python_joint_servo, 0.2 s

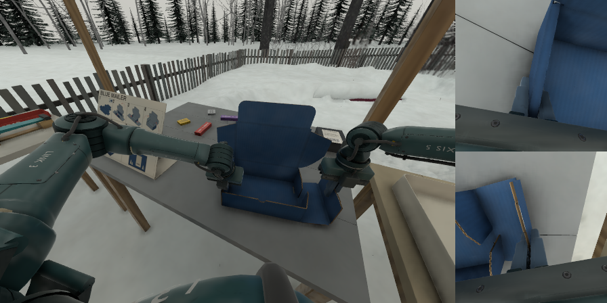R joints 110 41 -122 96 -76 71 -132, 485 -217 67, 0 0 -100, 2 -100 0, 2. L joints 89 36 -104 113 -121 74 -95, 475 113 28, 41 1 -91, 1 -100 0, 9. Torso joints 300. Base. Head 14 37. Camera 112 21 462, 77 20 -61, 25 -97 0
right.servo_j([1.921, 0.711, -2.128, 1.680, -1.326, 1.231, -2.310])
right.gripper.move(0.002)
left.servo_j([1.555, 0.621, -1.813, 1.975, -2.113, 1.290, -1.652])
left.gripper.move(0.009)
torso.move(0.300)
base.move(0.000, 0.000, 0.000)
head.move(0.251, 0.653)

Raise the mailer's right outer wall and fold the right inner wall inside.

right.servo_j([1.973, 0.693, -2.137, 1.675, -1.282, 1.259, -2.315])
right.gripper.move(0.000)
left.servo_j([1.538, 0.619, -1.820, 1.959, -2.113, 1.265, -1.665])
left.gripper.move(0.004)
base.move(0.000, 0.000, -0.001)
